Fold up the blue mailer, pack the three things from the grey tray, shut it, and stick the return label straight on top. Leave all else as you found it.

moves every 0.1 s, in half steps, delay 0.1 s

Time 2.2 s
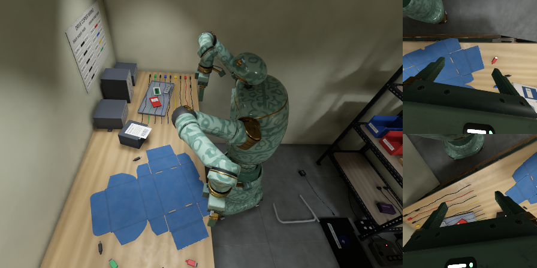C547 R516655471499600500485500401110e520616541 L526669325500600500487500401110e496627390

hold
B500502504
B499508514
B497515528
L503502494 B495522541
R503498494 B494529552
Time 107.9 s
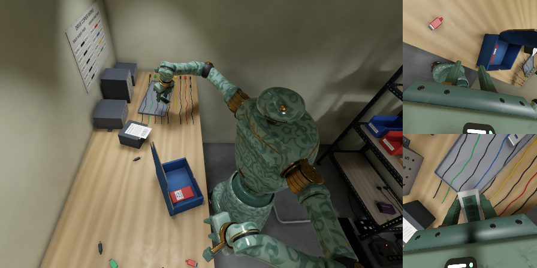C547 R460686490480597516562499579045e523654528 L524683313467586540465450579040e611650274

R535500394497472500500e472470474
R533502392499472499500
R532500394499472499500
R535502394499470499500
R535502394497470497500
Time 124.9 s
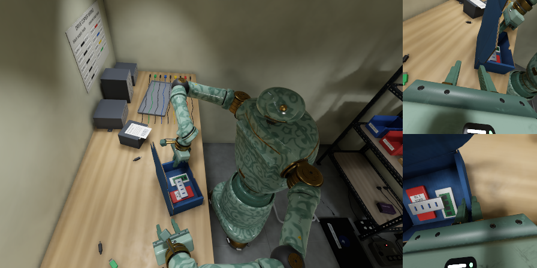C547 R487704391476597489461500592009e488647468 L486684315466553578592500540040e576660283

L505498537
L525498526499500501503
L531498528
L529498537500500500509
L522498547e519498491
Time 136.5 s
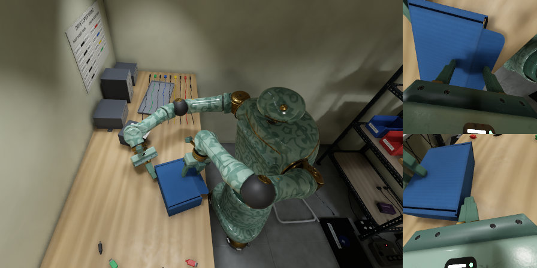C547 R467704372551557436421500438000e488673461 L507699374479597491589523539063e551625319

L527496524500502503540
L514482529495502514540
L491464524490500523540
L480458519488500525518
L481462515491500522500
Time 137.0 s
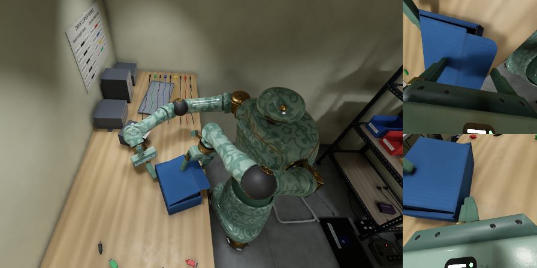C547 R467704372551557436421500438000e488673461 L508693380468594486586535538102e552621323

L489476509495500512500
hold
hold
hold
R504498501 L499490504508502483500
R506498503 L496480507515502465500
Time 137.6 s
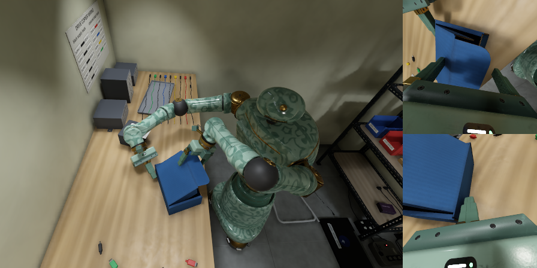C547 R467704372551557436421500438000e488673461 L506689382461591483583542536110e553617328

L495476506518500462500
R501500501 L495478506514500467500
L497484506510500477500
L500492503506500487500
hold
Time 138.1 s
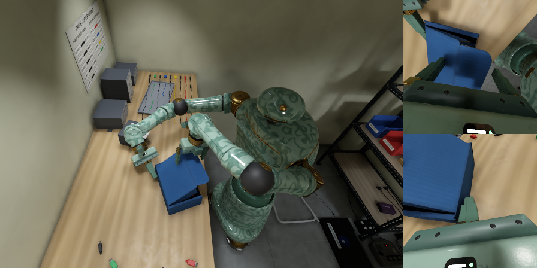C547 R467704372551557436421500438000e488673462 L505684383490599496591511539110e551620327

L500500500
hold
hold
L499486499504500490500
L496470499509500478500
L493464499510500477500
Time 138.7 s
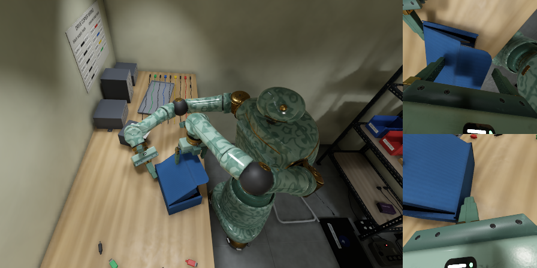C547 R467704372551557436421500438000e488673461 L504682383497600499592503539110e550621328

L490468496508500483500
L493478496504500490500
L497488500503500494500
L500496500
hold
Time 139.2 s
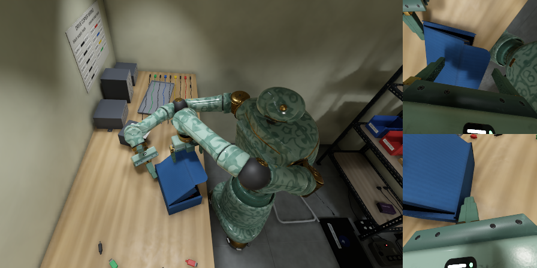C547 R467704372551557436421500438000e488673461 L502676383509599504592490539110e549621330

hold
hold
L494510497499500501500
L484518494497500503500
L480514492
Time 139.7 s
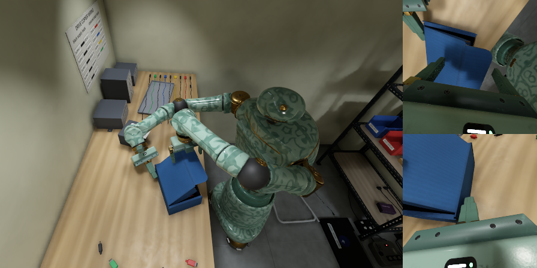C547 R467704372551557436421500438000e488673461 L501677382509600504592490539110e549621330

L481506491500500503500
L485506492500500503500
L487512494499500504500
L486518495497500506500
L484520494496500507500
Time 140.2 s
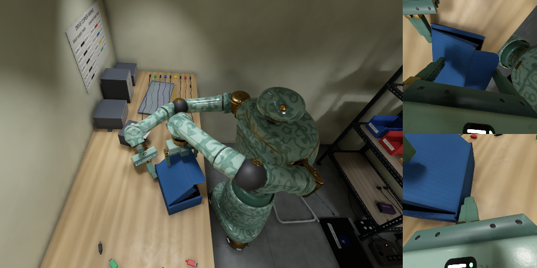C547 R467704372551557436421500438000e488673461 L497681380506600503592493539110e547623331

L481520491495500512500
L478522488495500514500
L475518488494500516500
L477514490492500517500
L480510492494500516500
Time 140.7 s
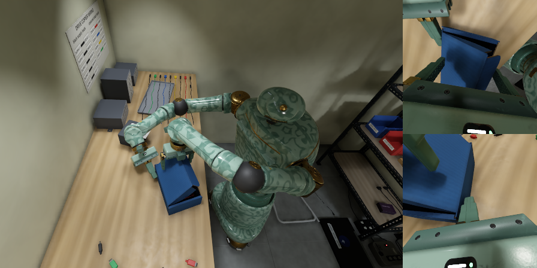C547 R467704372551557436421500438000e488673461 L491686377495600498592506539110e546625330

L483506492495500512500
L488502495496500507500
hold
L500500500
hold
hold
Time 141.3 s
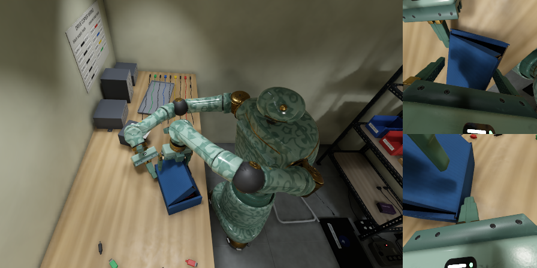C547 R467704372550557436421500438000e488673461 L488687376488599495591513539110e546626330

hold
L512494505491500522500
L522490509482500540478
L527490511478500548500
L527496511481500545460
L522506509487500529500
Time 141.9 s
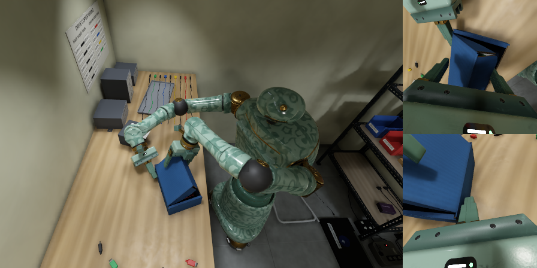C547 R467704372550558436421500438000e488673461 L491686378464592484585539536088e550619329

L516514506495500512490
L512516505
L514524505503500494490
L514528505508500480490
L516532506514500464490
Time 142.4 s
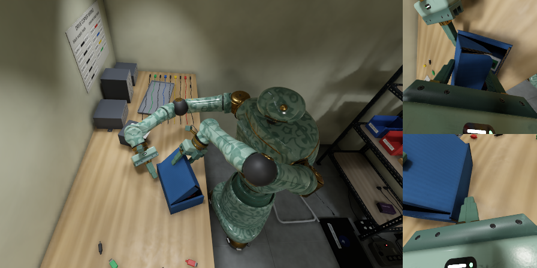C547 R467704372551557436421500438000e488673461 L494688379449583478576556533068e552616331

L514532505519500452490
L513536504523500445490
L517540508524500446490
L526542510523500451490
L522546509519500458490
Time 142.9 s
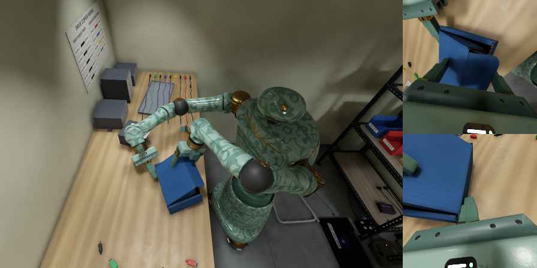C547 R467704372550558435421500439000e488673461 L498690381472595488588530537096e550621328

L514550505514500467490
L507546501510500474490
L503542500
L501542499
L501542499
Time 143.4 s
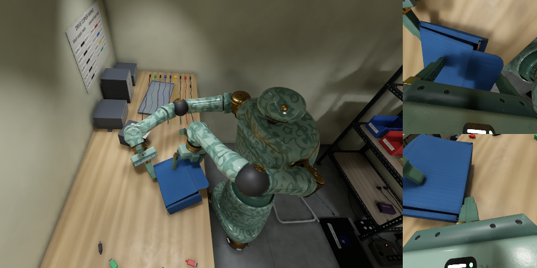C547 R466704372550558435421500439000e488673461 L501695382481598492590520538110e548625327

L501540499
hold
hold
hold
hold
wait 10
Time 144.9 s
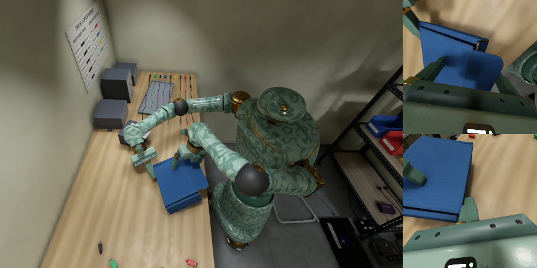C547 R466704372550558435421500439000e488673461 L501696382479597491590523538110e548625327

hold
hold
hold
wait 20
L504532498511498473510
L506526500510498474500
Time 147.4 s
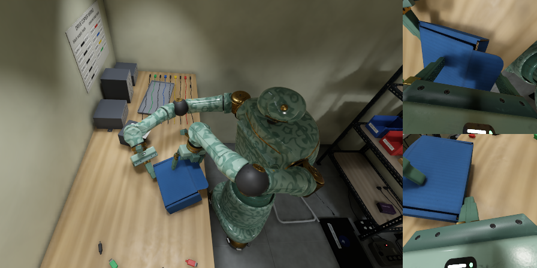C547 R466704372550558435421500439000e488673461 L501696382479597491590523538110e548625327

L507522501510498477500
L510520501509498478500
L511518502506498481500
L511516502506498484500
L513514504506498484500
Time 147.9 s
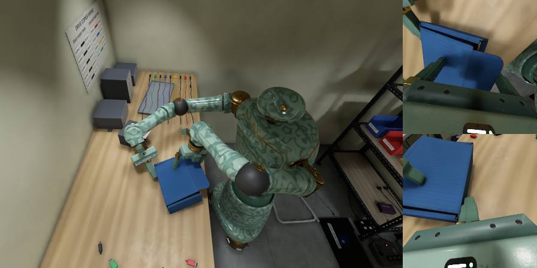C547 R467704373550558436421500438000e488673461 L502695383478597491590524537110e548624327

L516512504505498486500
L517514505504498487500
L516514504505498488500
L516512504505498488500
L514510502
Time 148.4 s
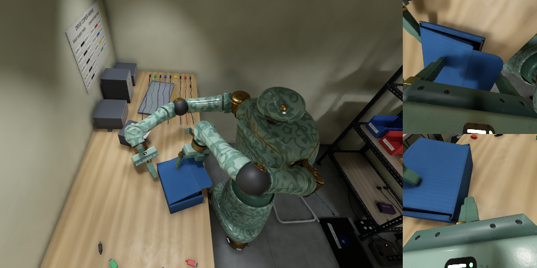C547 R467704373551557436421500438000e488673462 L505695384477597491589525538110e549623327

L513508504
L511506502
hold
hold
hold
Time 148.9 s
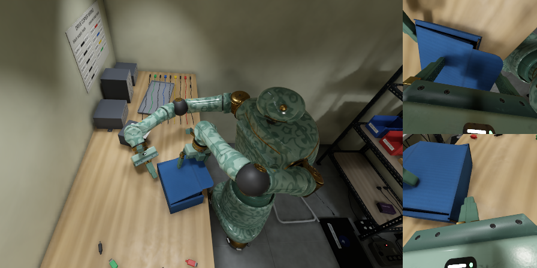C547 R467704372551557436421500438000e488673462 L507696385480598492590522538110e549624327

L504492501502500491500
L504478501504500490500
L506464503505500488500
L506456503505500486500
R504500501 L504454501506500481500
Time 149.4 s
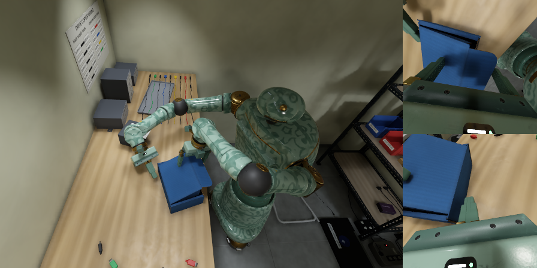C547 R467704372551557436421500438000e488673462 L507690385486599494591515538110e549622327

R506500503 L500456500508500480500
R507500504 L493464499509500481500
R509500502 L490472496508500483500
R509500502 L491484495505500488500
R507500504 L494492497503500494500
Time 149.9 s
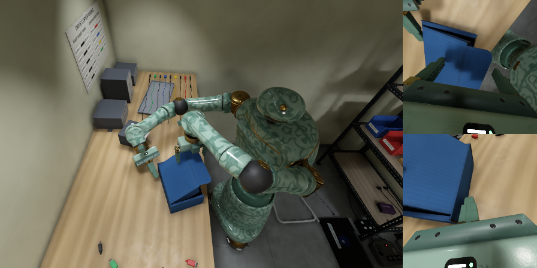C547 R469704373551558436421500438000e488674463 L506680384503600501592497538110e550621328

hold
hold
hold
L501514499499502504500
L501526499496502507500
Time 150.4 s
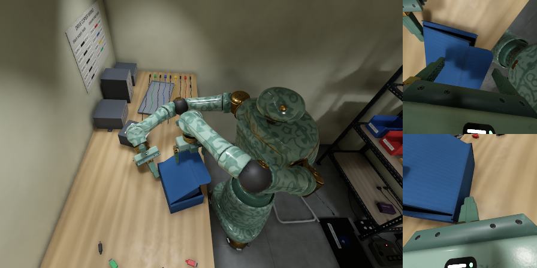C547 R469704373551557436421500438000e488674464 L505680384504600502592495538110e550621328

L493520496497502506500
L483508492497502506500
L478506491496500510500
L478508491495500514500
L478512491495500514500
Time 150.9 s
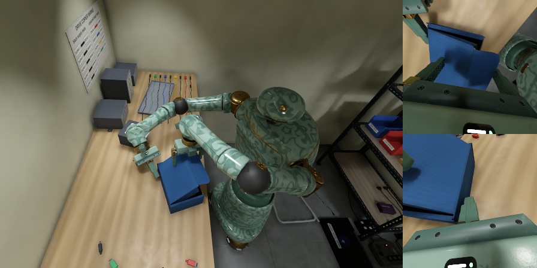C547 R469704373551557436421500438000e488674464 L502684382496600499593504537110e549622328

L477518490495500512500
L475524488496500507500
L473524489497500506500
L473522489499500504500
L477520490497500506500
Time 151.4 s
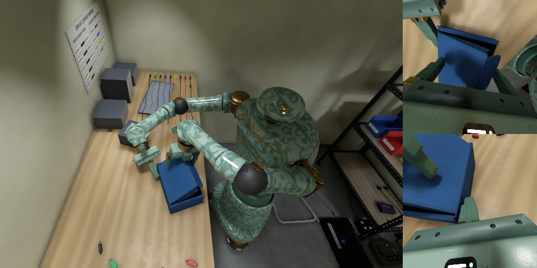C547 R469704373550558436421500438000e488674464 L495690379489599495592512537110e548625328

L486512495498500509500
L496504499496500513492
L503500500495500514500
L509498502494500513490
L510498504494500513500
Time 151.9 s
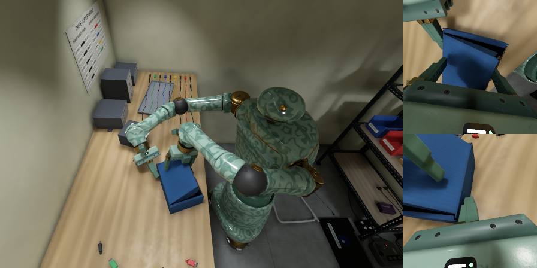C547 R469704373550557436421500438000e488674464 L493692379480598492590522536095e547625328

L510496504495500512492
L509498502496500510500
L507498504496500510500
hold
hold
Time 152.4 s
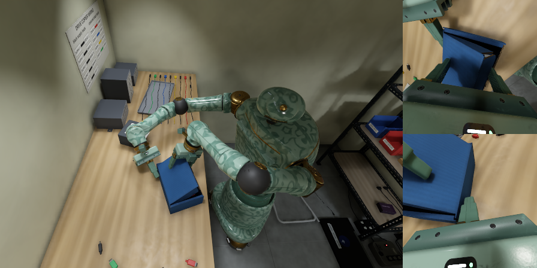C547 R469704373550557436421500438000e488674464 L495692380470595488588532536087e549622328

hold
L500500500500502500493
hold
L503502500500500500500
L504502501500500500497
hold
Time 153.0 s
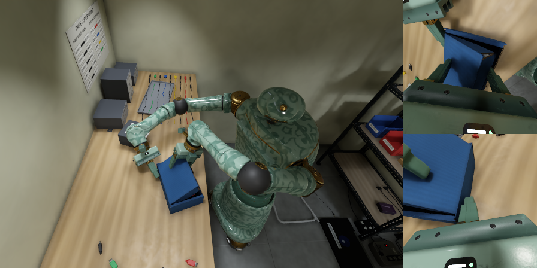C547 R469704373551557436421500438000e488674464 L494692379469594488588533535081e549622328

hold
hold
hold
L503502500501500493500
L504502501504500490500
L504506501506500484500
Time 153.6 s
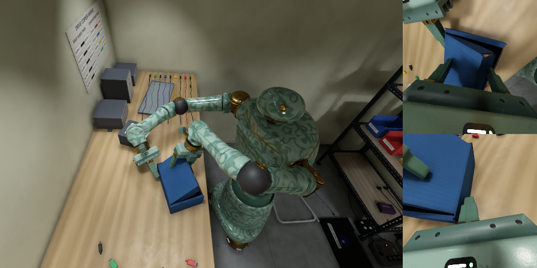C547 R469704373551557436421500438000e488674464 L495691379469594488588533535081e549622328

L504508501508500480500
L504510501508500480500
L504514501508500480500
L504512501506500481500
L504508501506500484500
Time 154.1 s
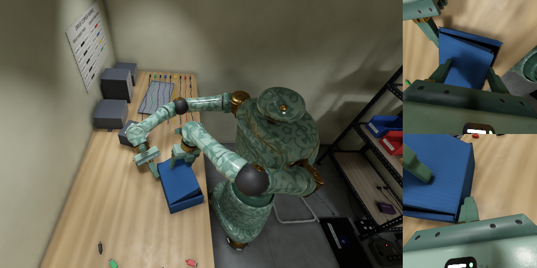C547 R469704373550558436421500438000e488674464 L495692380482598493591519536079e548625327

hold
L500498500499500504500
hold
L499496499499500501500
hold
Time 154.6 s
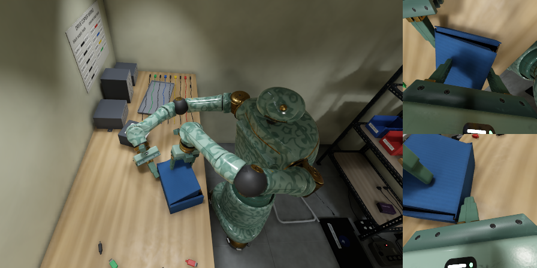C547 R469704373550558436421500438000e488674464 L496693380485599495592516537079e547625327

hold
L500504500501500496500
L501506501504500490500
L504508501505500488500
L509510502505500488500
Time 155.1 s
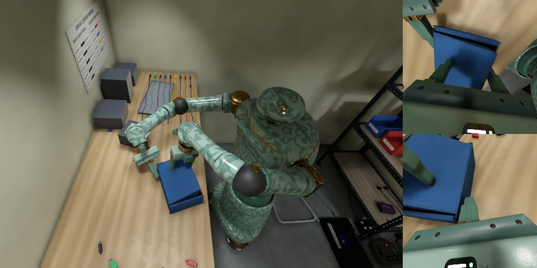C547 R469704373550558436421500438000e488674464 L496693380489599496592512537079e547626328

L519504506501500496500
L532500513497500503500
L545494519497500506500
L548494519497500506500
L535504513
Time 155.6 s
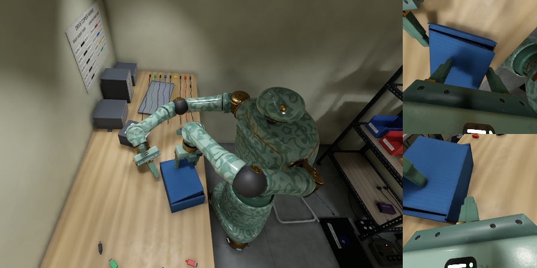C547 R469704373551557436421500438000e488674464 L502693383490599496592511537079e548625327

R500500500 L516516506
L506522503
L501522501
L501520501
L503516500
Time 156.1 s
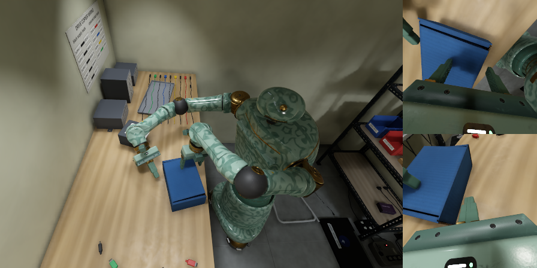C547 R469704373551557436421500438000e488674464 L507698384489599495592512537078e547627326

L503512500
L501508499
hold
hold
R492472517 L500496500
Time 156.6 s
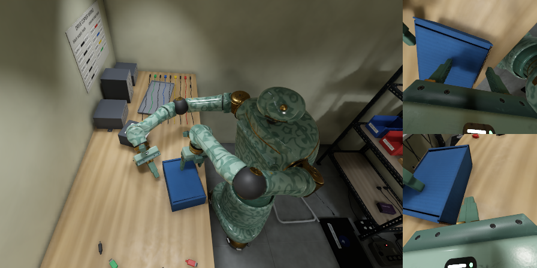C547 R469704373551557436421500438000e488674464 L507699384488599495592513537079e547627326

R483444536 L503488497500502500500
R483434555 L508486480496506510500
R486436566501500501510 L514490461492510517500
R491442570503504506506 L515496457494510516500
R493450570506512511510 L512500460496508513500
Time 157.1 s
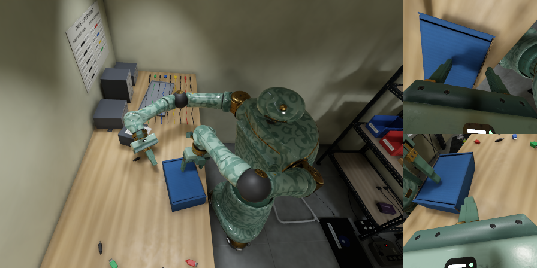C547 R466691385550558436421500439003e488667472 L508698380481598493592520532079e550624322

R496460564514524521500 L507504463
R500468557520534532518 L503504467
R501474552521538536500 L492502476
R501476555521538536510 L480500487
R501478555523538537500 L474500493
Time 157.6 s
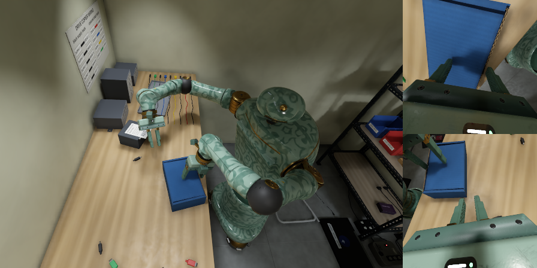C547 R465681401518575436409488459022e494659494 L509698371475597493592526529079e555624314

R500482554523538537508 L474498493
R498488550523538537500 L476498491499500501500
R496496545524540536500 L476500491
R495504538524540536500 L476500491
R493510531523540537500 L478496491
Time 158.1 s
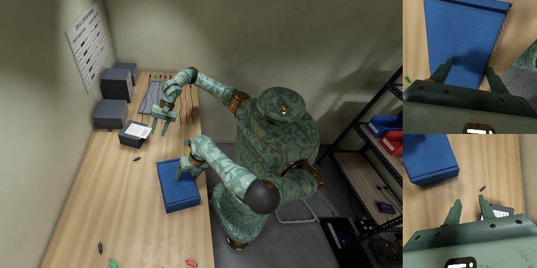C547 R465678416469584456409460489040e501652506 L502698368475597492592526529079e553625315

R493516529523540537500 L494478492
R493518529523538537500 L511460491
R494518524521534533500 L513452482503500500500
R494518519518530527500e481472453 L509456473504500498500
R495522514518530525500e487432443 L501462463508502500481e518492484
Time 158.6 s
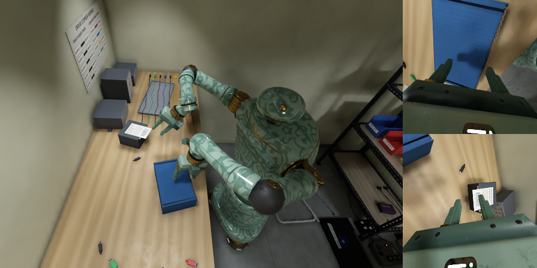C547 R463682424432572491427432509040e498647501 L501691365475597493592526529079e556622313

R494522519520532526500e499390418 L493474445525504499500e541522432
R493520526520534529500e506382395 L486484423542506498472
R494512519515524522500e507424415 L480494406552506496500
Re505468459 L476496402558506496483
R500500506503504500500 L474496404558506496500
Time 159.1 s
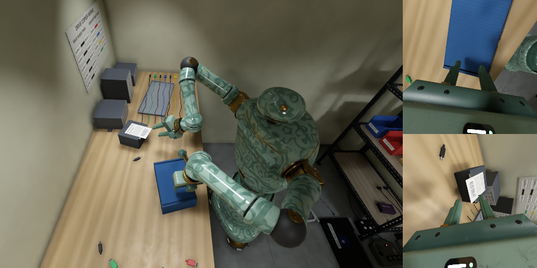C547 R461687428418553521449415514040e497624480 L497685345478594527594513531028e571635290

L476496402557508497500
L484498429541506500500
R500500500 L494500471
L500498500503500500500
hold
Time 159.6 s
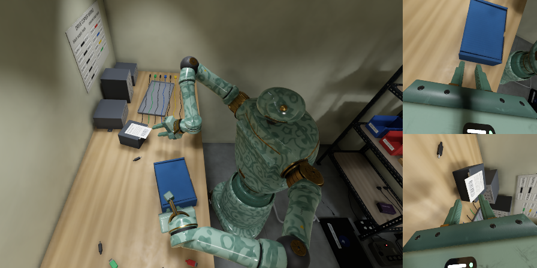C547 R460687429418553522449415514040e497623479 L492685327482579559596500529025e574646286

hold
R485514502
R464532507e494510497
R454532512500502500500e494510497
R457520512e496512502
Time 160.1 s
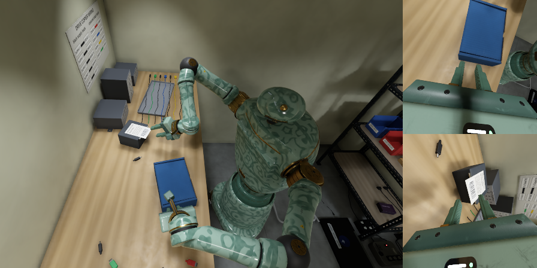C547 R456691430418553523449415514040e497625479 L493684328482579559596500530025e574646286

R459508512
R459502512
R471496508
R489492503
R500490500
